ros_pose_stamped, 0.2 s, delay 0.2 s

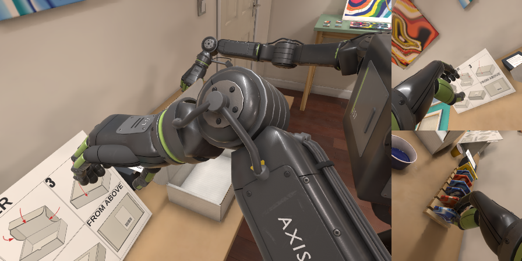R 627 -355 87, 31 -5 -95, 16 99 0, 7, tips 15 36 125, 24 58 125, 6 57 125, -10 40 66, -21 39 60. L 471 326 353, 38 0 -93, -93 1 -38, 40, tips 15 -19 124, 21 -74 125, 4 -75 126, -12 -75 122, -28 -77 109. Base. Camera 273 529 614, 29 -75 -60, -94 -33 -5
right_pose: {position: {x: 0.6268, y: -0.3552, z: 0.0869}, orientation: {x: 0.079, y: 0.984, z: -0.015, w: 0.158}}
right_gripper: {position: 0.0067}
right_thumb: {thumb_x: 0.0153, thumb_y: 0.0360, thumb_z: 0.1247}
right_index: {index_x: 0.0240, index_y: 0.0582, index_z: 0.1254}
right_middle: {middle_x: 0.0059, middle_y: 0.0573, middle_z: 0.1250}
right_ring: {ring_x: -0.0101, ring_y: 0.0403, ring_z: 0.0662}
right_little: {little_x: -0.0213, little_y: 0.0392, little_z: 0.0599}
left_pose: {position: {x: 0.4706, y: 0.3256, z: 0.3535}, orientation: {x: -0.690, y: 0.698, z: -0.137, w: 0.136}}
left_gripper: {position: 0.0402}
left_thumb: {thumb_x: 0.0152, thumb_y: -0.0193, thumb_z: 0.1245}
left_index: {index_x: 0.0210, index_y: -0.0744, index_z: 0.1253}
left_middle: {middle_x: 0.0041, middle_y: -0.0747, middle_z: 0.1256}
left_ring: {ring_x: -0.0124, ring_y: -0.0748, ring_z: 0.1217}
left_little: {little_x: -0.0275, little_y: -0.0770, little_z: 0.1092}
base: {forward: 0.0000, left: 0.0000, turn_left: 0.000}

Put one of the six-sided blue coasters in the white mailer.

right_pose: {position: {x: 0.6266, y: -0.3557, z: 0.0872}, orientation: {x: 0.079, y: 0.984, z: -0.015, w: 0.158}}
right_gripper: {position: 0.0000}
right_thumb: {thumb_x: 0.0157, thumb_y: 0.0442, thumb_z: 0.1226}
right_index: {index_x: 0.0237, index_y: 0.0543, index_z: 0.1247}
right_middle: {middle_x: 0.0060, middle_y: 0.0539, middle_z: 0.1245}
right_ring: {ring_x: -0.0101, ring_y: 0.0403, ring_z: 0.0654}
right_little: {little_x: -0.0206, little_y: 0.0388, little_z: 0.0600}
left_pose: {position: {x: 0.4703, y: 0.3255, z: 0.3537}, orientation: {x: -0.690, y: 0.698, z: -0.137, w: 0.136}}
left_gripper: {position: 0.0407}
left_thumb: {thumb_x: 0.0153, thumb_y: -0.0190, thumb_z: 0.1245}
left_index: {index_x: 0.0210, index_y: -0.0747, index_z: 0.1257}
left_middle: {middle_x: 0.0041, middle_y: -0.0752, middle_z: 0.1252}
left_ring: {ring_x: -0.0125, ring_y: -0.0746, ring_z: 0.1217}
left_little: {little_x: -0.0275, little_y: -0.0769, little_z: 0.1092}
base: {forward: -0.0001, left: -0.0001, turn_left: 0.000}
